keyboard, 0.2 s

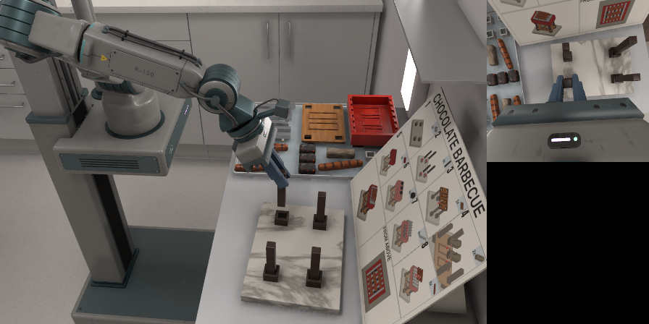R 45 614 694, 49 87 -10, -20 0 -98, 15. Base. Camera 1637, -3 63 77, 100 5 0

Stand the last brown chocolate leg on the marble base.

> f15 x15
